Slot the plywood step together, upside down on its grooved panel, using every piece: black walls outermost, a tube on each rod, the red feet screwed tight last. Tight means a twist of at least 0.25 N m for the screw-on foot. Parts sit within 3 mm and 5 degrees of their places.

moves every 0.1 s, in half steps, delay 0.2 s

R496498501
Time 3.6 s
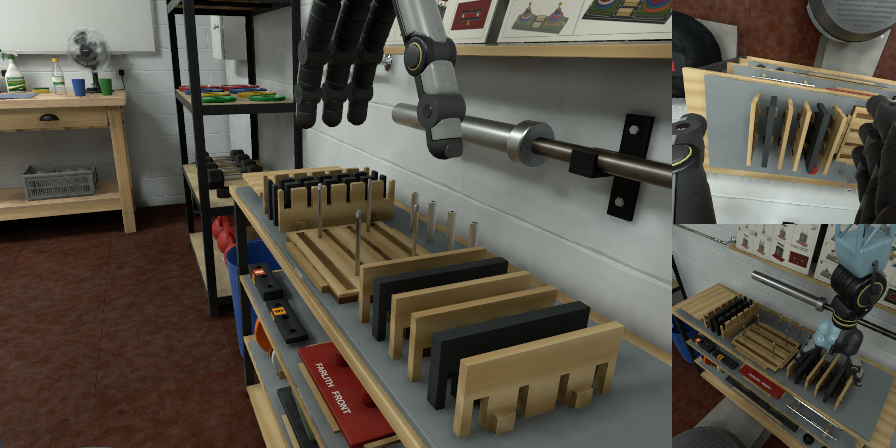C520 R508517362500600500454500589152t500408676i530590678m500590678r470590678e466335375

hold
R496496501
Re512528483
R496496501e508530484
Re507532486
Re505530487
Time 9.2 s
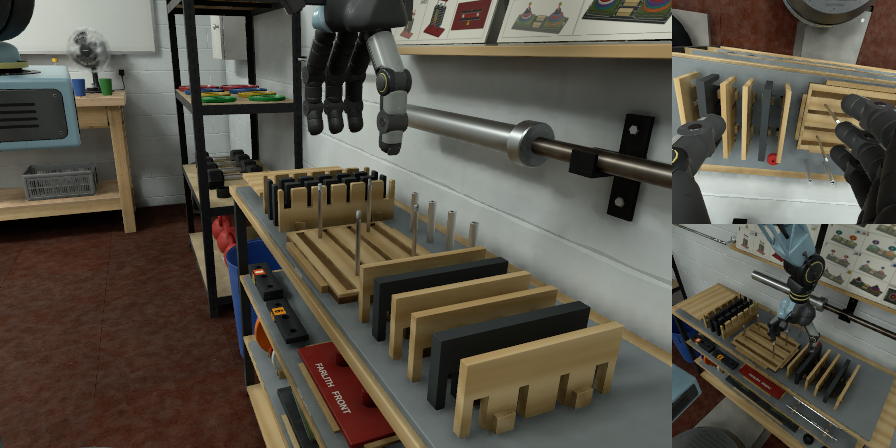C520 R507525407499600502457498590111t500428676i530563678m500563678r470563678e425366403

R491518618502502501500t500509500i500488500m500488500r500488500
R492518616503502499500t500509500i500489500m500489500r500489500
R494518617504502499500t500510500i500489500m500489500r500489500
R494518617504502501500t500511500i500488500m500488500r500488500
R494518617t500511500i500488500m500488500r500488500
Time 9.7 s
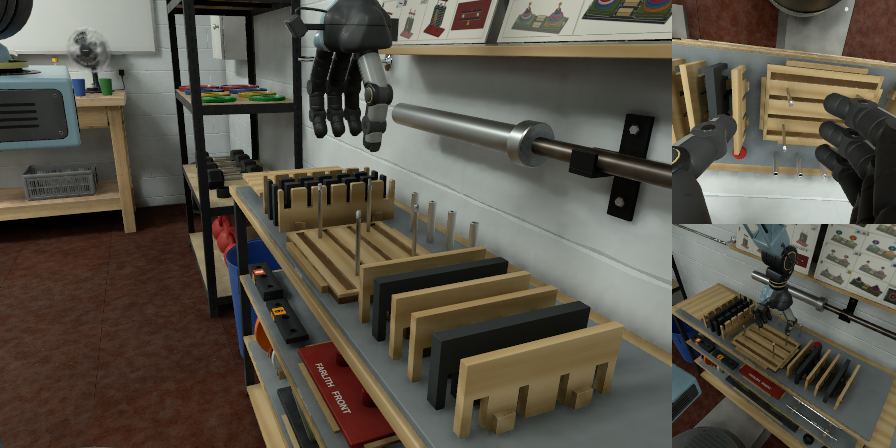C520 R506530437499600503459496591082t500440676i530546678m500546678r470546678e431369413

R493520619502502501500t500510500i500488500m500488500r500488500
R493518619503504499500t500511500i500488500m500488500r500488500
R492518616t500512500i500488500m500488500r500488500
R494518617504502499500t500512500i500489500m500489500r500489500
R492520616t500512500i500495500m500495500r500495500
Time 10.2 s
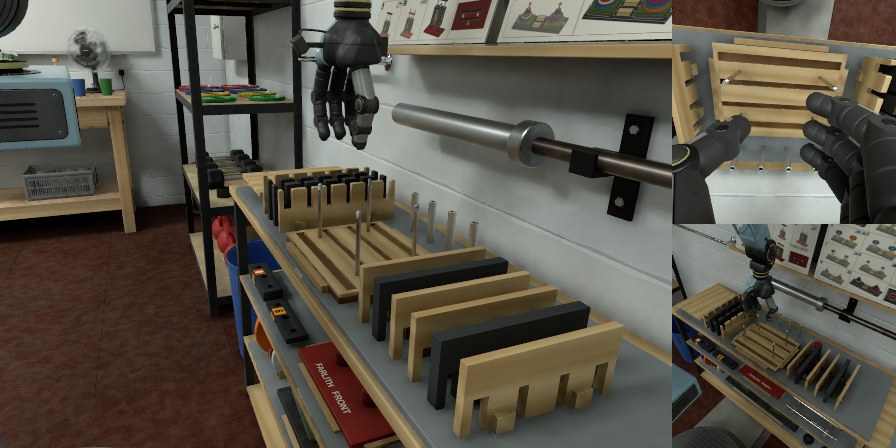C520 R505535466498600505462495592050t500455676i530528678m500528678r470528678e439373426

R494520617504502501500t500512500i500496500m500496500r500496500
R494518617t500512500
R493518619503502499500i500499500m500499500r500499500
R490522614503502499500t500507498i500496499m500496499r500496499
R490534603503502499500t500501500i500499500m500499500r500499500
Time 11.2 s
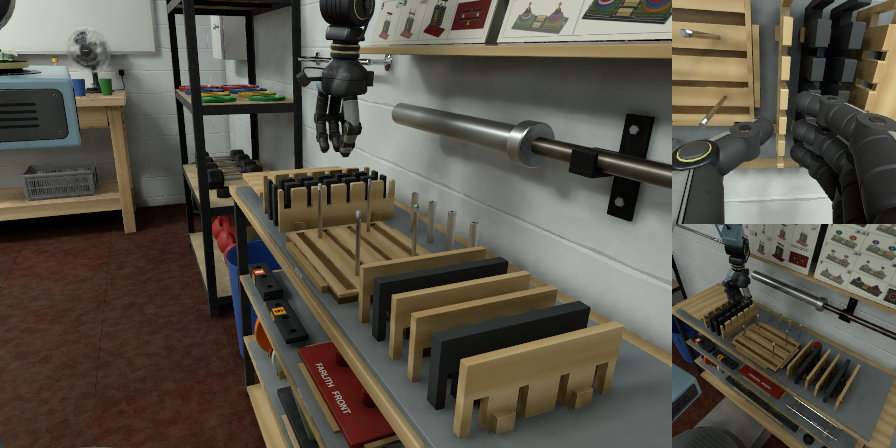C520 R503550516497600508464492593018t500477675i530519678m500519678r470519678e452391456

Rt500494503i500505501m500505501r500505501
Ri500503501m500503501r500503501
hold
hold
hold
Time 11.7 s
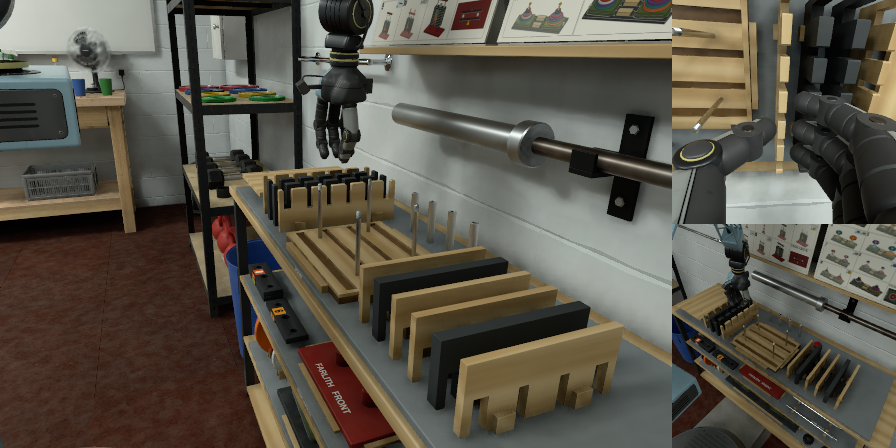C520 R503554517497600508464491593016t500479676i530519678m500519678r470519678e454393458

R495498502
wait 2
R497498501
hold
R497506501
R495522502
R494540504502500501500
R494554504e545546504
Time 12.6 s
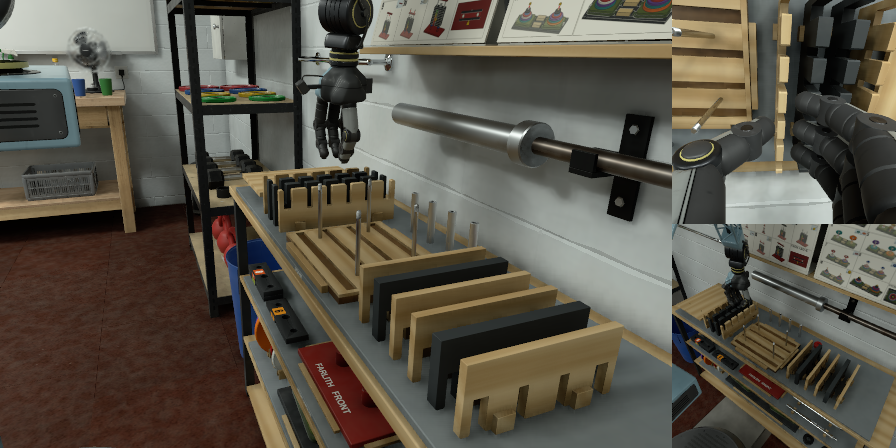C520 R503554517497600508464491593017t500479676i530519678m500519678r470519678e454393458

R497558503
R494552504
R495542502
R496532501
R497522501
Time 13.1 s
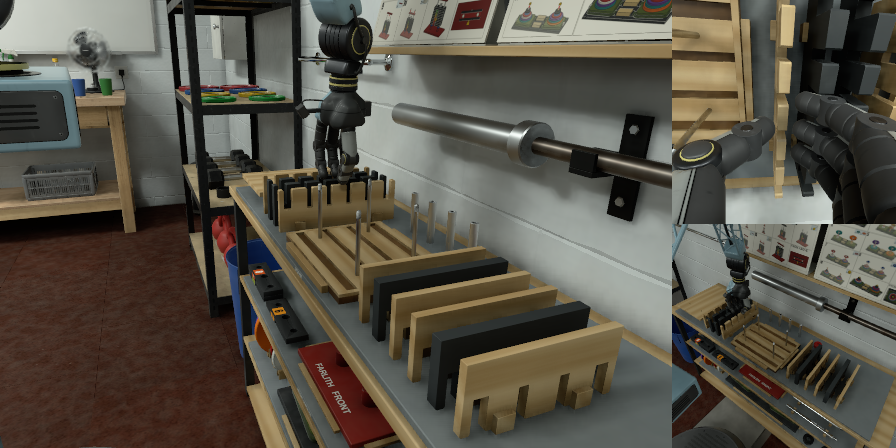C520 R502567518497600509464490593017t500479676i530519678m500519678r470519678e459400463

R497510501
R497502501500500500500
hold
Rt500503500i500497500m500497500r500497500
Rt500505500i500495500m500495500r500495500
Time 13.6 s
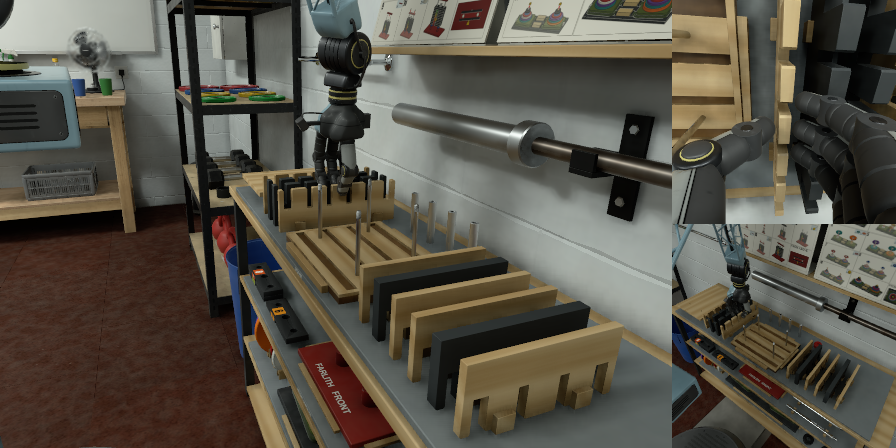C520 R502572518497600509464490593017t500479676i530519678m500519678r470519678e461404465

Ri500495500m500495500r500495500
Rt500505500i500495500m500495500r500495500
Rt500499500i500495500m500495500r500495500
Rt500506498i500497499m500497499r500497499
Rt500517492i500492496m500492496r500492496
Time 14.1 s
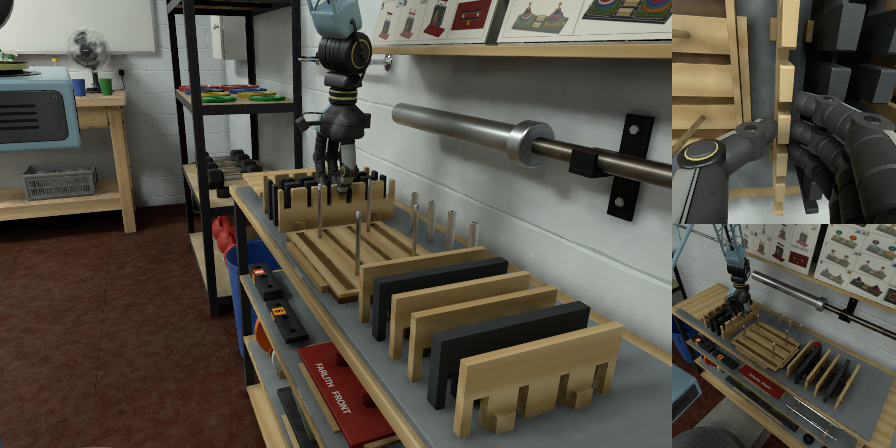C520 R502572518497600509464490593010t500482676i530515678m500515678r470515678e462404465

Rt500528486i500488494m500488494r500488494
R497488501t500530484i500486493m500486493r500486493
R497468501
R497440501t500528485r500485494
R496414501m500485494
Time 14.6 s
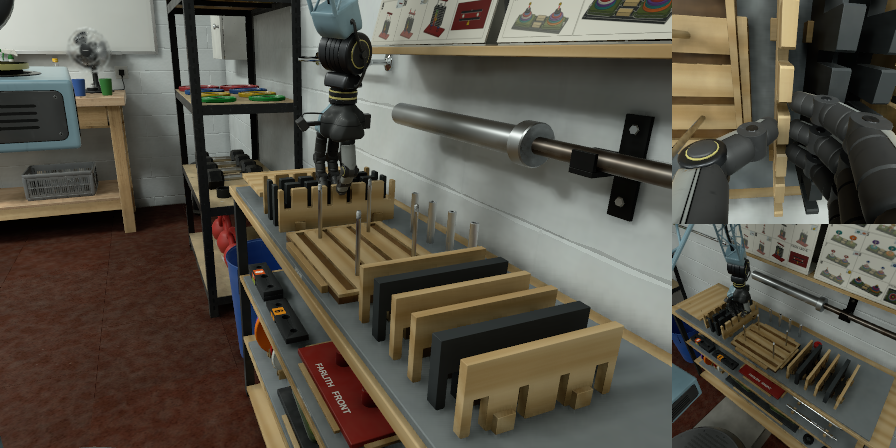C520 R502572518497600509464490593006t500484675i530513678m500513678r470513678e461404465

R497396501i500485494
R497386501
R497388497497504501500
R497398490497510501500
R499426478500520500500
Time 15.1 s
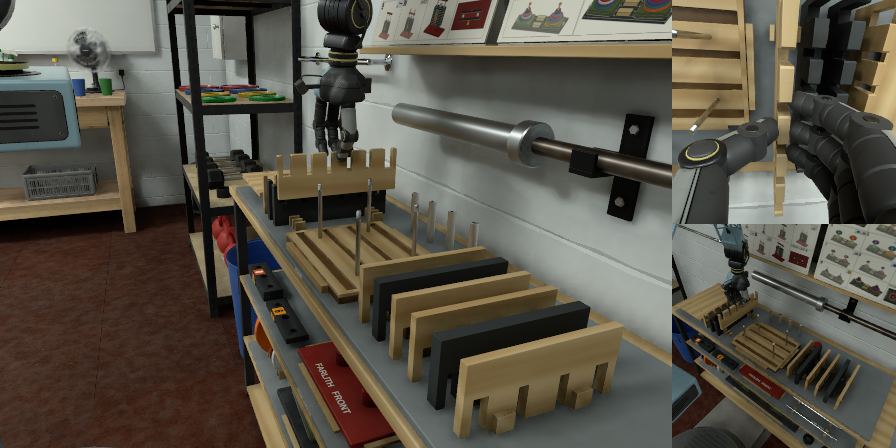C520 R502551518497599510464490593006t500484675i530513677m500513678r470513678e452391456

R500462466500530500500
R501490456499538502500
R502500454499540502500
R502498454498540499500
R499496455498540499500
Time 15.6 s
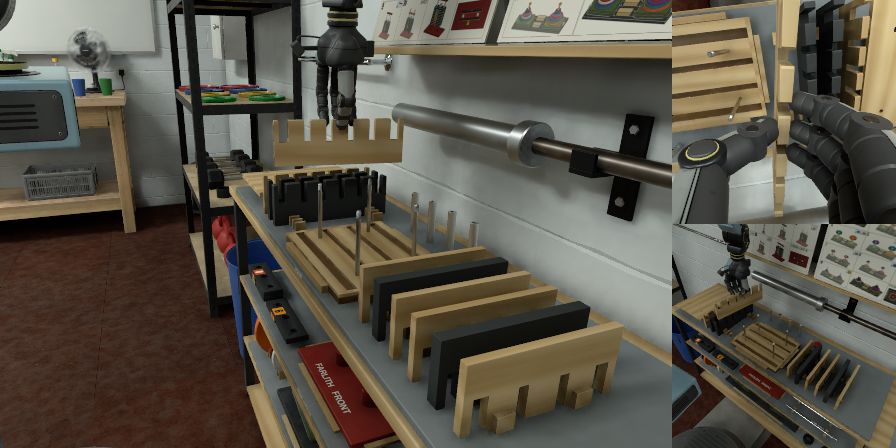C520 R503535511498600510484490598006t500484675i530513677m500513678r470513678e443381449

R497498456498540499500
R501498458498540499500
R500498453498538499500
R501498456498538499500
R499498455500540500500
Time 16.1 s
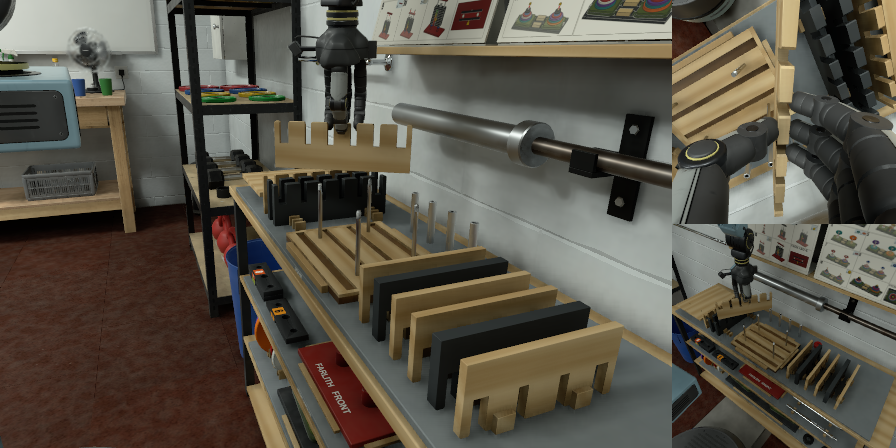C520 R504536499502600509519491598006t500484675i530513677m500513678r470513678e438378447

R501496456500540500500
R500496453498540499500
R499498455498540499500
R499498457498538499500e510506497
R499498455498538499500e512506496
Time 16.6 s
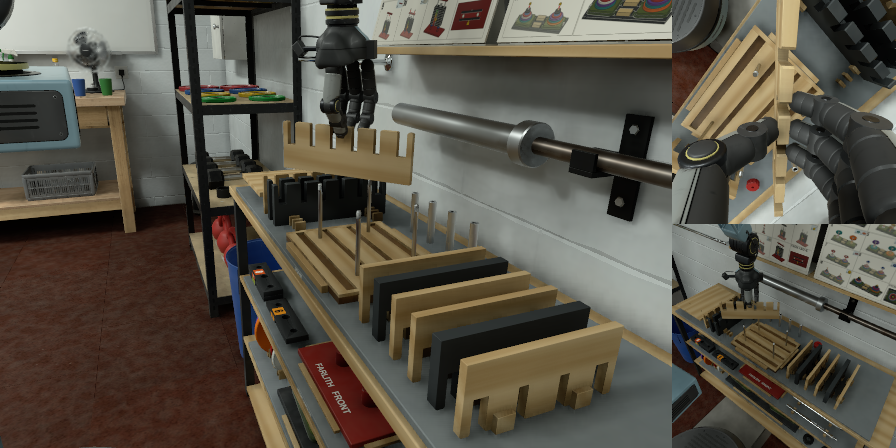C520 R505536487505600508552491585006t500484675i530513677m500513678r470513678e434375446

R501496456498540499500e515506495
R501498456499540502500e519506494
R501496456500540500500
R501496456498540499500
R497508461498536499500
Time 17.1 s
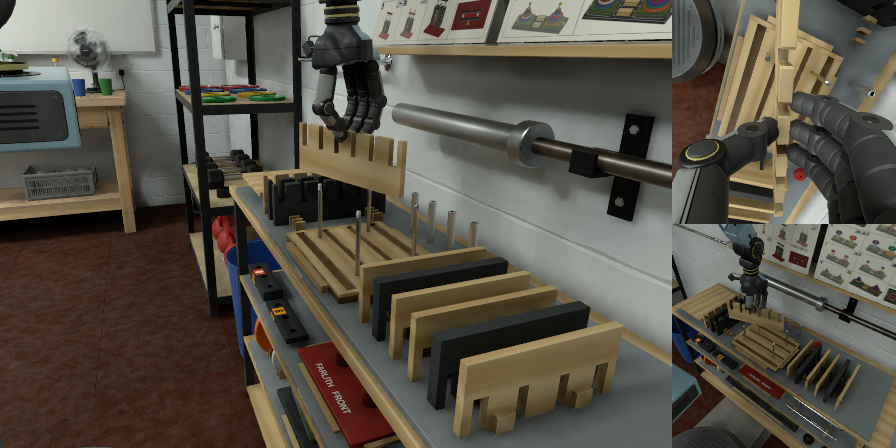C520 R506536475507600505578491562006t500484675i530513677m500513678r470513678e431374445

R499528468498528499500
R499552478496520499500
R499574491
R496586501
R497590503498500499500
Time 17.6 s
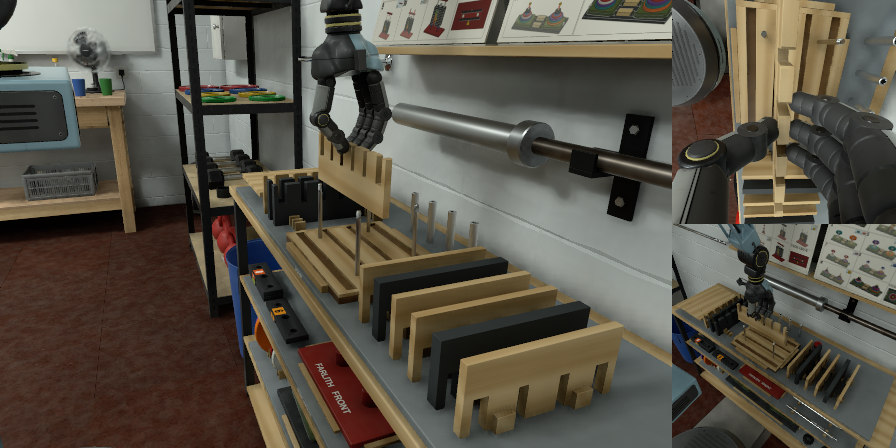C520 R506542465508600502592492537006t500484675i530513677m500513678r470513678e433375448

R497578503
R497562503499500497500
R495538502499500497500
R496516501
hold
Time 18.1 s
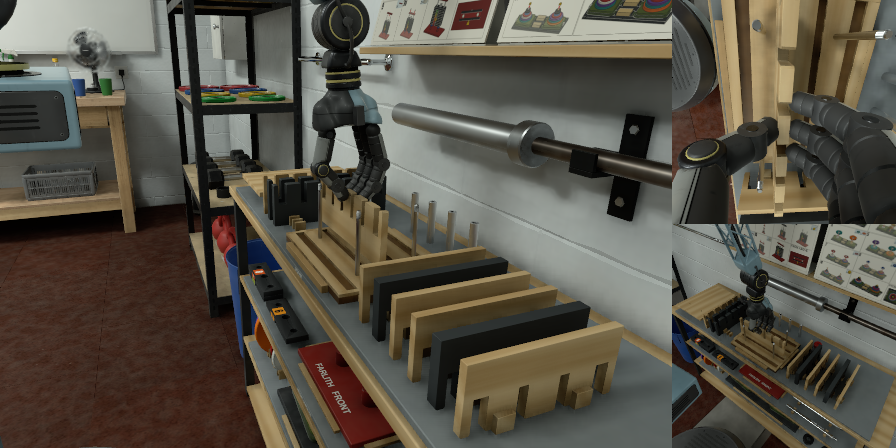C520 R507563465508600500593492536006t500484675i530513678m500513678r470513678e448387456

hold
hold
hold
R499500502
R504504501
R504506501
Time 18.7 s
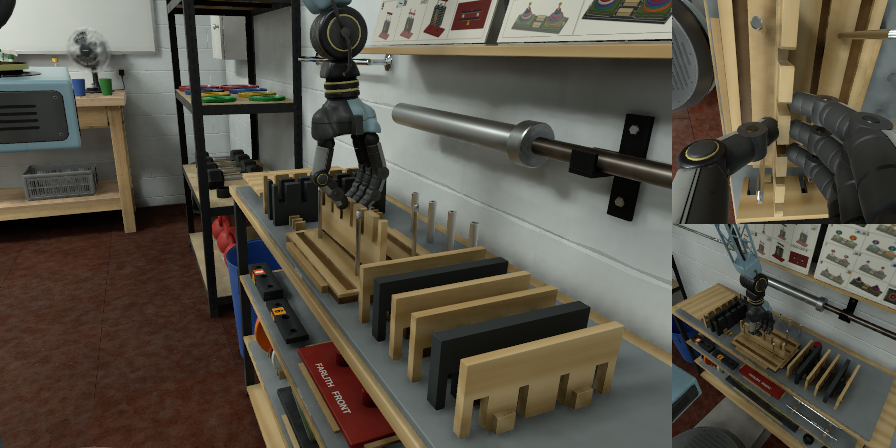C520 R506565465509600500593492536006t500484675i530513677m500513678r470513678e449389457

R499504502
R495504502
R495504502
R496504505
R495502507
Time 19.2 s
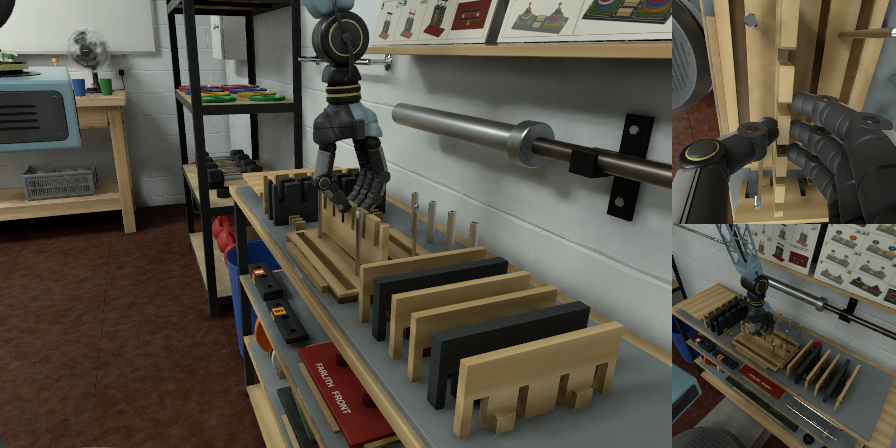C520 R507567465509600500593492536006t500484675i530513677m500513678r470513678e451390457

R496502505
R497502501502500501500
R498504499504500501500
R499504497504500501500
R498502499
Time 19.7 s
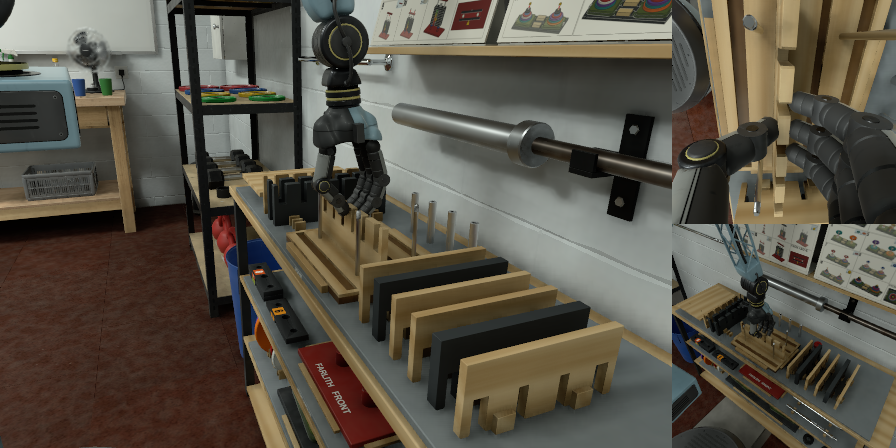C520 R507569465508600501593492536006t500484675i530513678m500513678r470513678e452391457

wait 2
R497500503t500521490i500489495m500489495r500488495
Rt500507498i500496499m500496499r500496499
Rt500499500i500501500m500501500r500501500
hold
Ri500501500m500501500r500501500
Rt500500499i500501500
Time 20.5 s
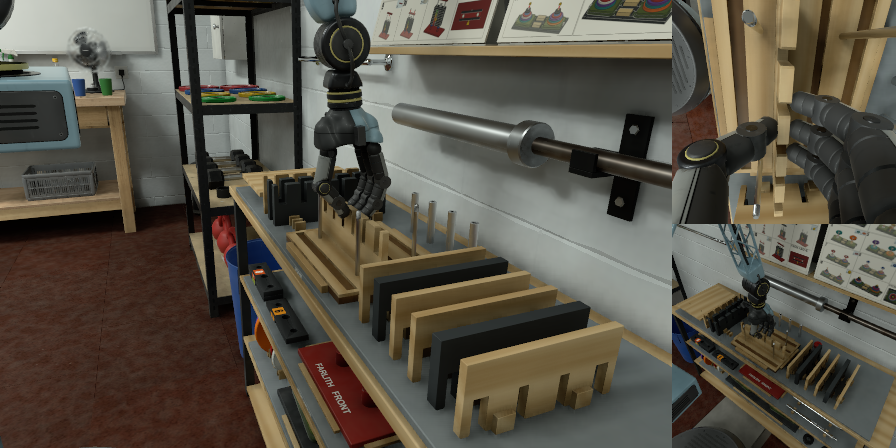C520 R507569465508600502593492536009t500483676i530515678m500515678r470514678e454391455

R497498501t500498500i500503500m500503500r500503500
Rt500496500i500504500m500504500r500504500
Rt500496500
hold
Rt500499500
Ri500501500m500501500r500501500
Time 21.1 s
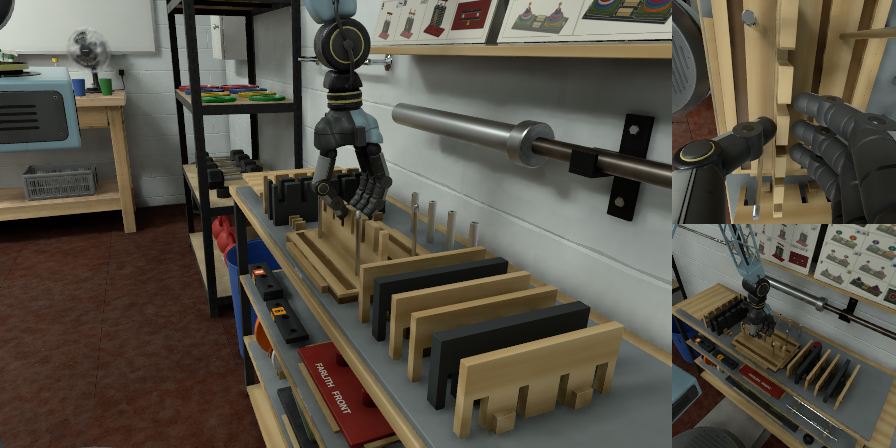C520 R507569465508600502593492536016t500479675i530518678m500518678r470518678e454392455

R497494501m500501500r500501500
R497476501i500501500m500501500r500501500
R497456503t500499501r500501500
R495430509500496500500
R495420515500490500500t500498500i500502500m500502500r500502500
R491440531500478500500r500502500
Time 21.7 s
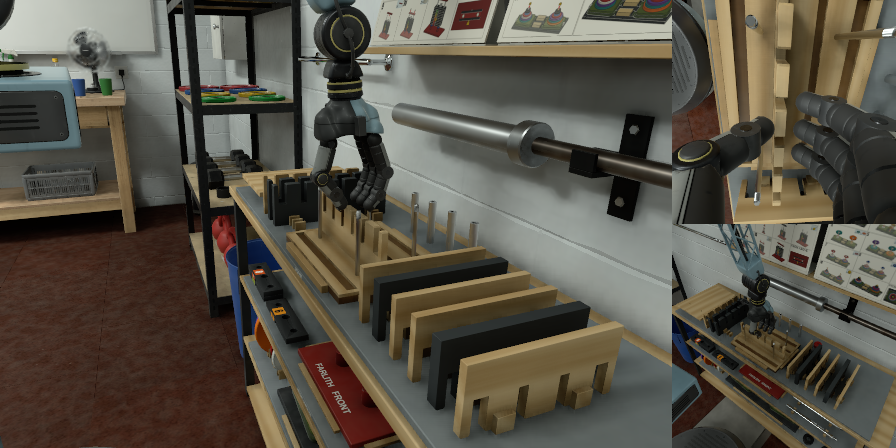C520 R507564465508600503593492536019t500477676i530520678m500520678r470520678e451389454

R489472547500468500500m500502500
R490496558500462500500t500499500
R491500559500460500500
R488498555500460500500
R488498557500460500500
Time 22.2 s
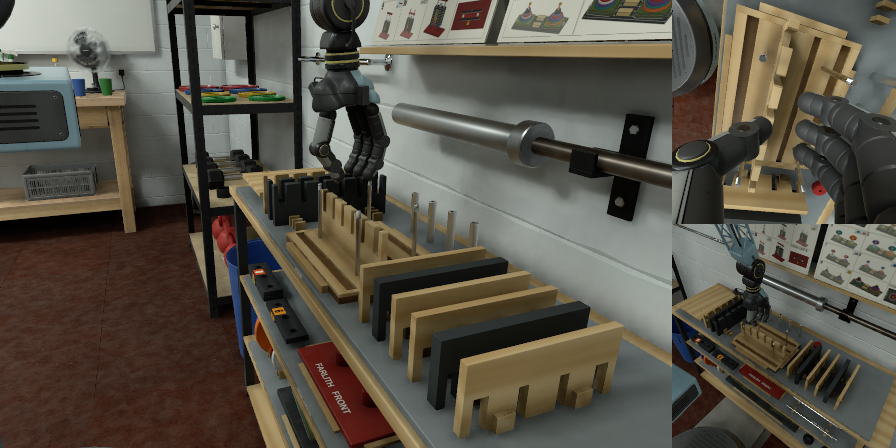C520 R506554475507600505581491557023t500476676i530522678m500522678r470522678e443382452

R488500557501460498500
R488500557503460499500
R488498557502462501500
R490496556502462501500
R488498555500460500500
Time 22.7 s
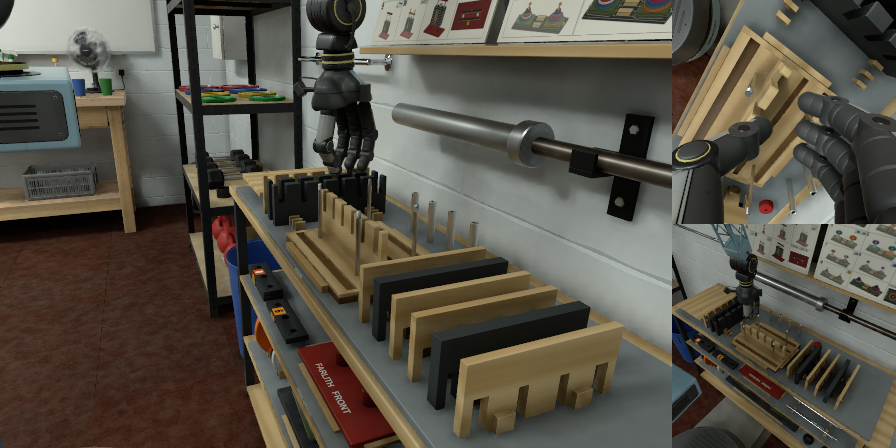C520 R503554489505600508556491582023t500476676i530522678m500522678r470522678e445384454

R488500555501460498500
R488500557503460499500
R488498557503462499500
R490498556500462500500
R488500557500460500500
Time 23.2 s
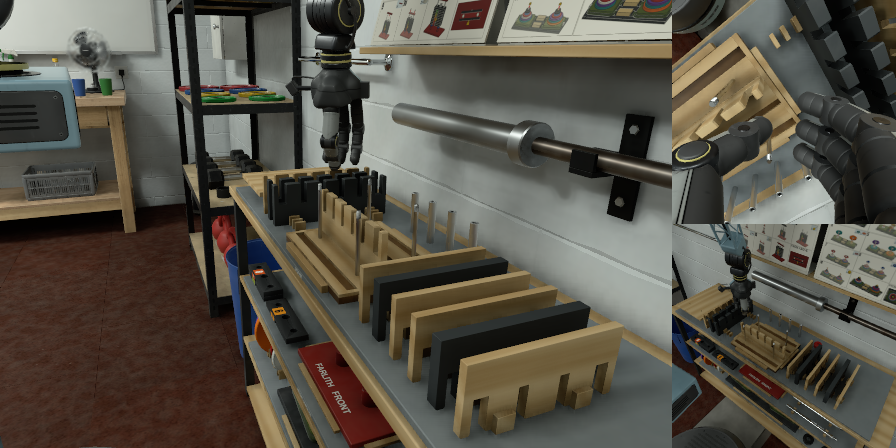C520 R501554502503600510527490596023t500476676i530522678m500522678r470522678e447387455

R490500558502460501500
R488498555503460499500
R488498555503462499500
R488502557500462500500
R489516553500464500500
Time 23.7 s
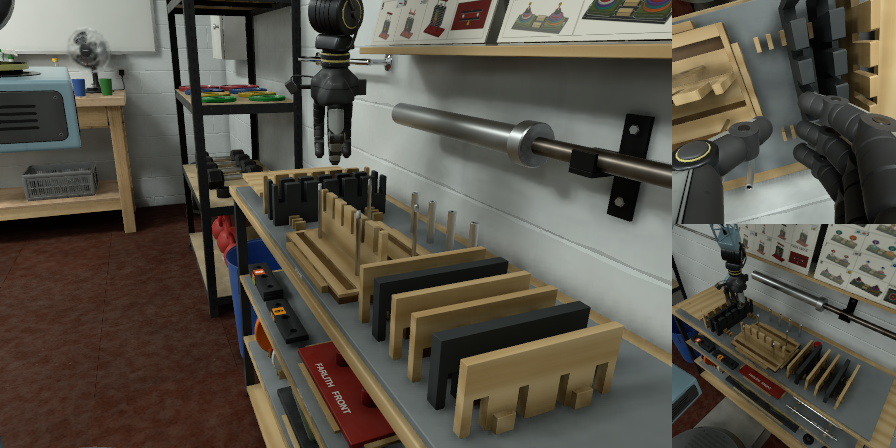C520 R499554518499599511489489599023t500476676i530522678m500522678r470522678e452391457

R490534545500468500500
R494546528503480499500
R495546515
R496528505501498498500
hold
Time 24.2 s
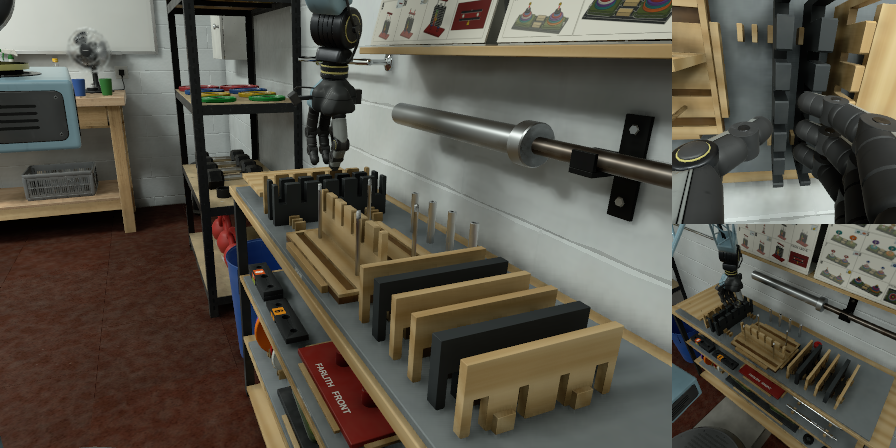C520 R497561528496599511464489593023t500476676i530522678m500522678r470522678e458399462

R496498501500500500500
hold
hold
R501518503
R503534503502500501500
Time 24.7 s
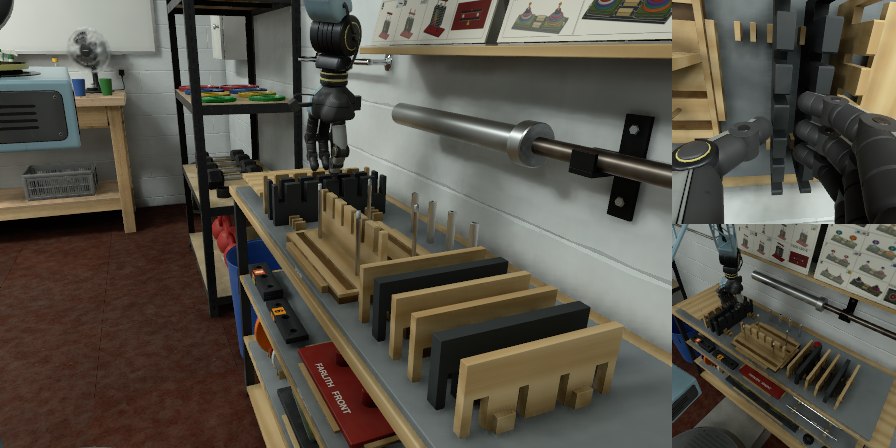C520 R497564528496599511464489593023t500476676i530522678m500522678r470522678e459401464

R502542501
R500534500
R496520499
R497508503
hold
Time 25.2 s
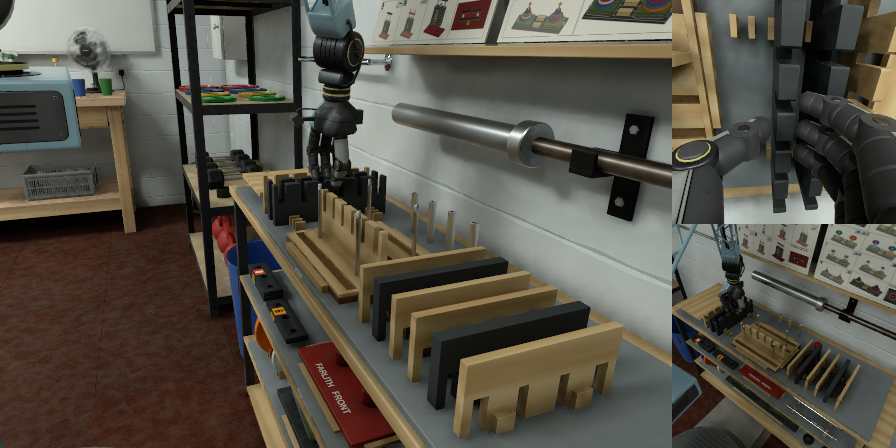C520 R498572528495599512464487592023t500476676i530522678m500522678r470522678e463406466

Rt500501500i500498500m500498500r500498500
Rt500504500i500495500m500495500r500495500
Rr500495500
Rt500504500i500495500m500495500r500495500
Rt500504500i500495500m500495500r500495500
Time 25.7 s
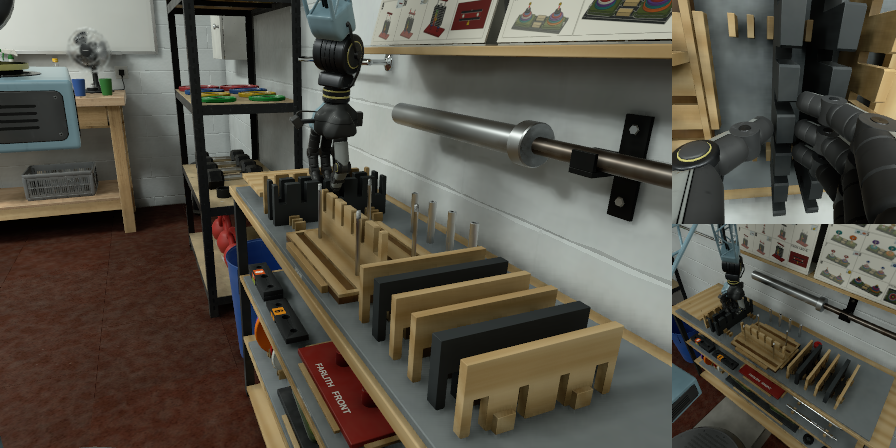C520 R498572529496599512464487592019t500478676i530519678m500520678r470519678e463407466

Rt500510496i500495498m500495498r500495498
Rt500520491i500490496m500490496r500490496
Rt500529485i500486493m500486493r500485493
R496494501i500486494m500486494
R496478501t500528486i500485494m500485494r500485494
R497454501
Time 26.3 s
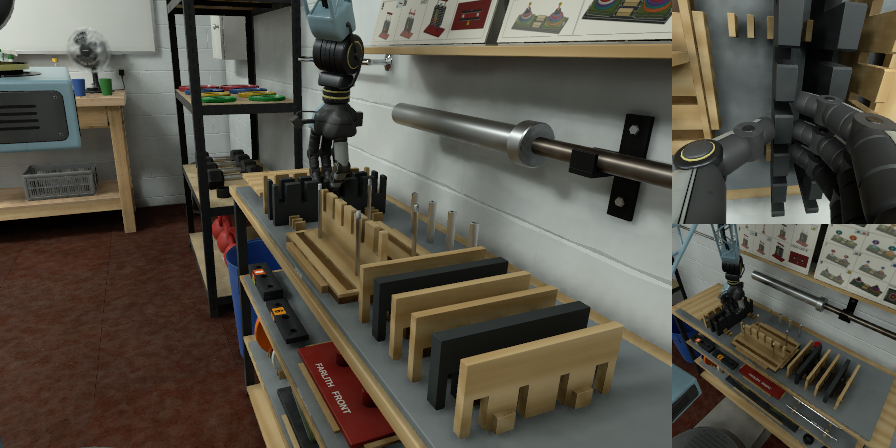C520 R498572529496599512464487592012t500481675i530516678m500516678r470516678e463407466

R497426501e490466462
R497404501e482456455
R497388503e479450448
R498384499498502499500e479452441
R502392490500508500500e478456443
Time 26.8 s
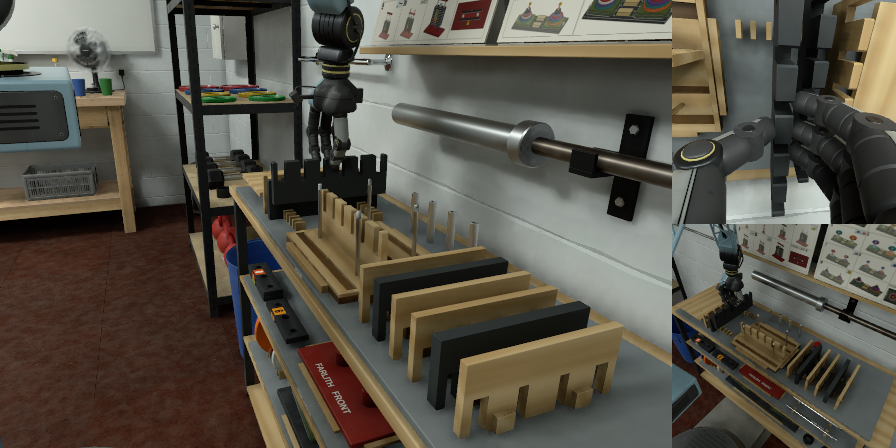C520 R498557529496599512464487592012t500481675i530516678m500516677r470516678e458398462

R504408482500516500500e481464448
R509442469500526500500
R516478457500534500500
R519498449502538501500
R519498449503540499500
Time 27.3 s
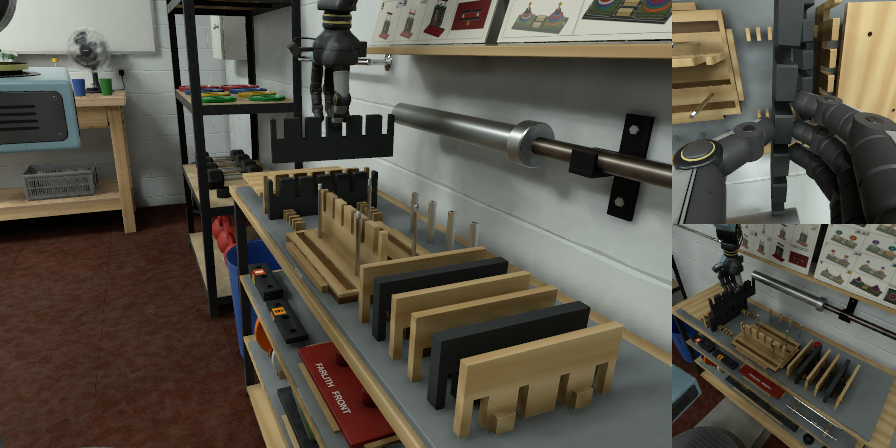C520 R500535524498599513477487597012t500481675i530516678m500516677r470516678e447385452

R517496449501540498500
R516498450501540498500
R515498452501538498500
R518496451501540498500
R520498450501540498500
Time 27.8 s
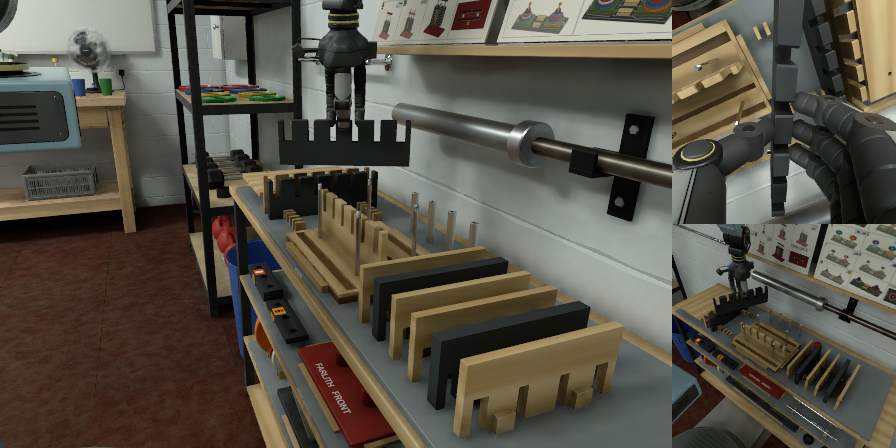C520 R506536511503599514512485598012t500481675i530516678m500516677r470516678e443381448

R522498453501540498500
R523498453501538498500
R525496454503540499500
R527496455503540499500
R529498455501540498500
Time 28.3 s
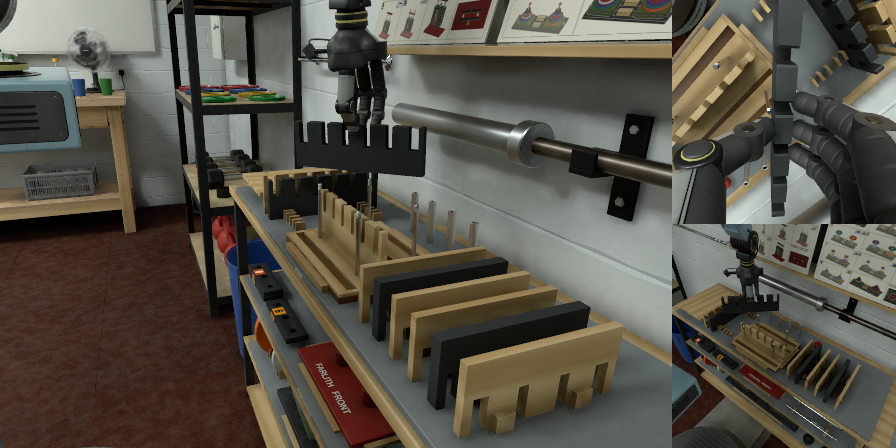C520 R512536498509599514545484588012t500481675i530516678m500516677r470516678e440379446

R531498456501538498500
R532498459501540498500
R533496457501540498500
R532496459501540498500
R532496459501538498500
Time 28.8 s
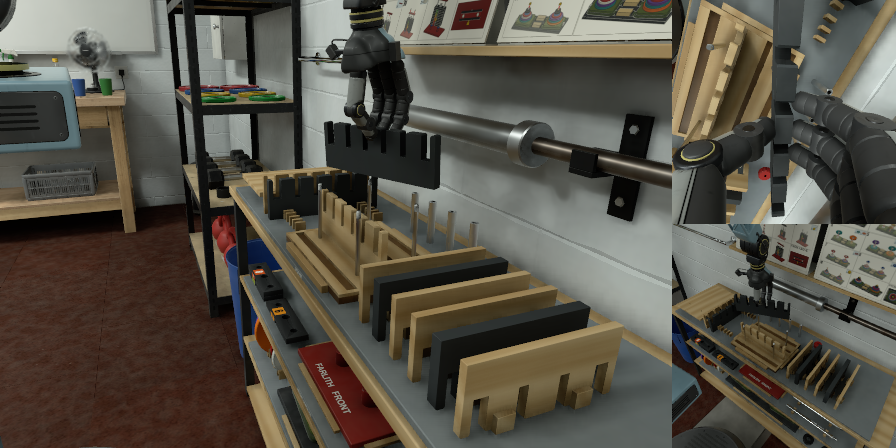C520 R520536487514598512570482569012t500481675i530516678m500516677r470516678e439378445

R531500460501538498500
R529516466500532500500
R524538475497526501500
R517564489496516505500
R509580499493506506500
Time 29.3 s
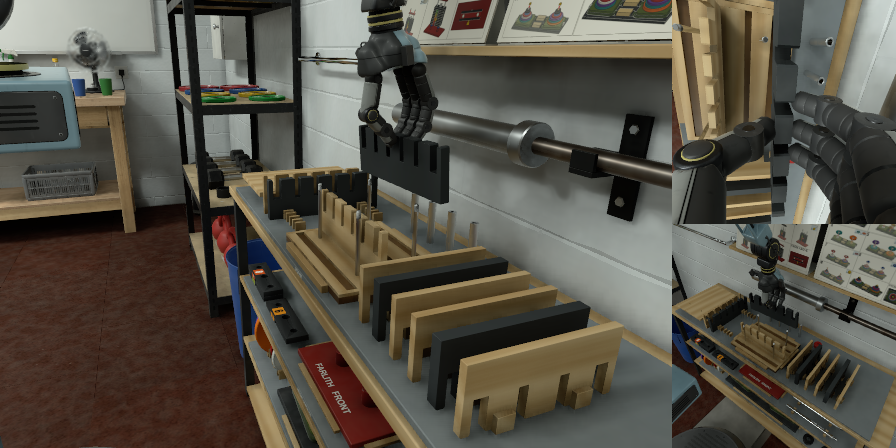C520 R530539476517598507590481540012t500481675i530516678m500516677r470516678e441380448

R507586505493500506500
R504584506493500506500
R502570505496500505500
R499552504496500505500
R499526502
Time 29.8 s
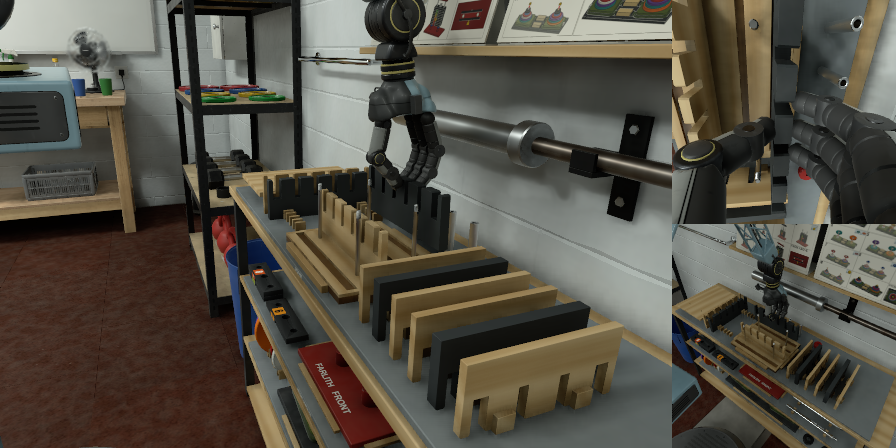C520 R533560475511599501593489536012t500481675i530516678m500516677r470516678e454393457

hold
hold
R496494501
hold
hold
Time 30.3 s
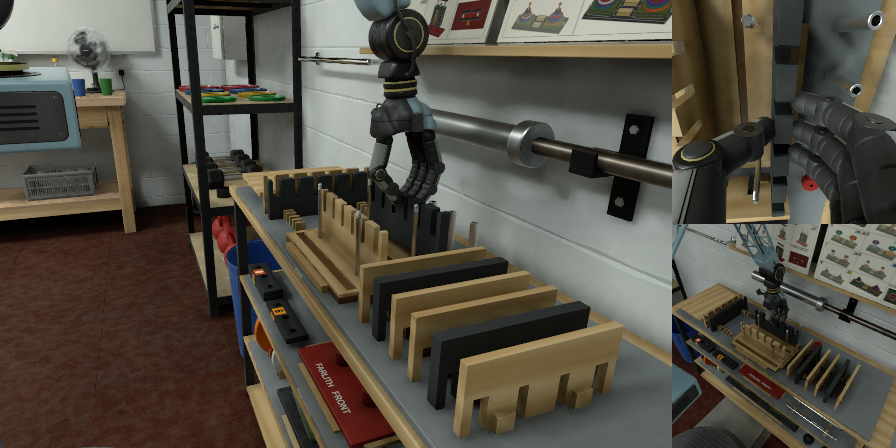C520 R533565475510600500593491536012t500481675i530516678m500516677r470516678e459399459

R498500499
R499504497502500501500
R498506499
R497504501
R497502503
R497502503
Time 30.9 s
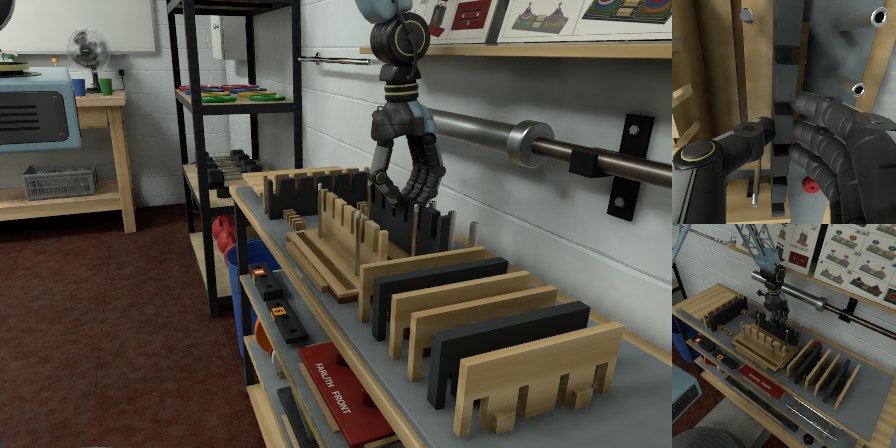C520 R533567475509600501593491536012t500481675i530516678m500516677r470516678e461399458

R497502503
R496500505
R496500505
R497502501502500501500
R499504497504500501500
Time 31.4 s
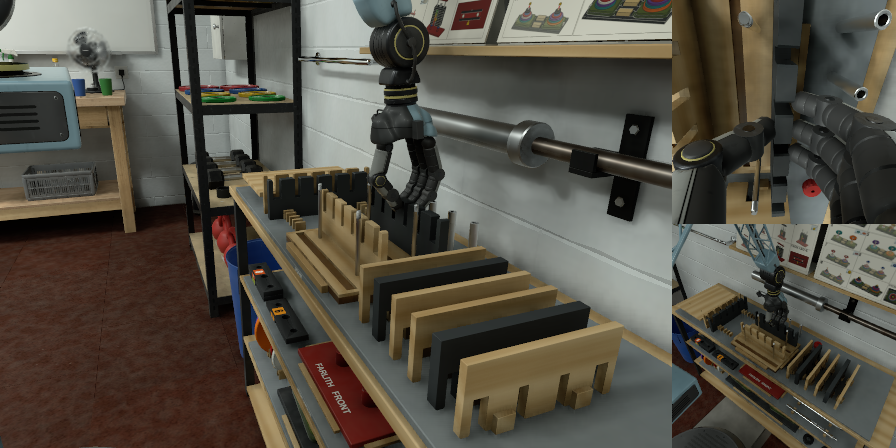C520 R533568475509600501593491536012t500481675i530516678m500516677r470516678e461400459

R499504497504500501500
hold
hold
R497500501t500521491i500489496m500489496r500488496
Rt500507498i500496499m500496499r500496499
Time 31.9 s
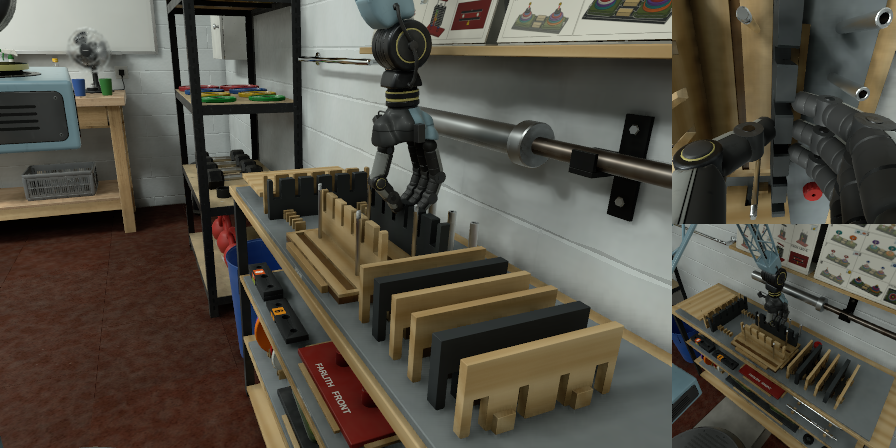C520 R533569475508600503593491536012t500481675i530516678m500516677r470516678e463401456

Rt500499500i500501500m500501500r500501500
hold
Ri500501500m500501500r500501500
Rt500500499i500501500m500501500r500501500
Rt500498500i500503500m500503500r500503500
Rt500496500i500504500m500504500r500504500
Rt500496500
Rt500498500i500501500m500501500r500501500
